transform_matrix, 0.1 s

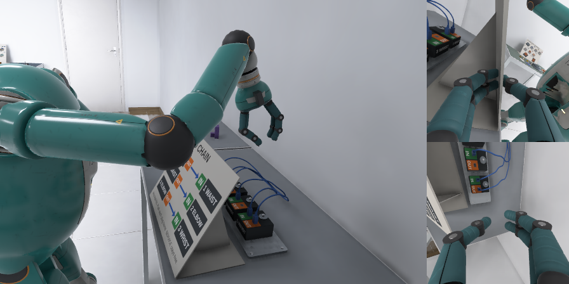R 577 -226 340, 39 -1 -92, 92 1 39, 22, tips 0 -20 145, 12 19 146, -12 20 147. L 394 92 127, -10 -98 -17, -88 1 47, 0, tips 0 10 145, 12 -5 145, -12 -4 146. Base. Camera 227 -881 582, 29 89 -34, 96 -29 5
right matrix: -0.002 0.921 0.390 0.577 1.000 0.007 -0.013 -0.226 -0.014 0.390 -0.921 0.340; gripper: 0.022; thumb: 0.000 -0.020 0.145; index: 0.012 0.019 0.146; middle: -0.012 0.020 0.147
left matrix: 0.460 -0.882 -0.103 0.394 -0.195 0.013 -0.981 0.092 0.866 0.471 -0.166 0.127; gripper: 0.000; thumb: 0.000 0.010 0.145; index: 0.012 -0.005 0.145; middle: -0.012 -0.004 0.146
base: 0.000 0.000 0.000

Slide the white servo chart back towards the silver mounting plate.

right matrix: -0.001 0.921 0.390 0.578 1.000 0.007 -0.014 -0.226 -0.016 0.390 -0.921 0.340; gripper: 0.023; middle: -0.012 0.019 0.147
left matrix: 0.463 -0.880 -0.104 0.395 -0.194 0.014 -0.981 0.127 0.865 0.475 -0.164 0.126; gripper: 0.001; thumb: 0.000 -0.008 0.136; index: 0.012 0.006 0.140; middle: -0.012 0.011 0.137
